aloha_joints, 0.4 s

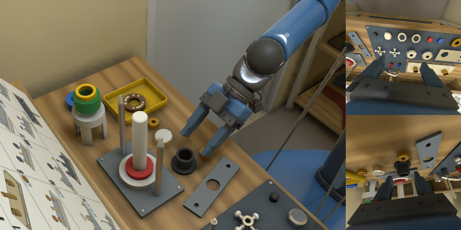R joints -19 -3 93 -13 -46 19, 557 -90 61, 70 7 -71, -10 100 0, 56. L joints 1 0 123 0 -107 -1, 467 221 184, 28 0 -96, 0 100 0, 94. Torso joints 757. Base. Camera 916 297 703, -41 -54 -73, -84 54 6
[0.017, 0.003, 2.139, 0.005, -1.863, -0.017, 1.00, -0.334, -0.047, 1.616, -0.233, -0.809, 0.330, 0.60, 0.757, 0.000, 0.000, 0.000]

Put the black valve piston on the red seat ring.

[0.017, 0.005, 2.136, 0.005, -1.862, -0.018, 1.00, -0.324, 0.000, 1.524, -0.233, -0.765, 0.330, 0.60, 0.757, 0.000, 0.000, 0.000]
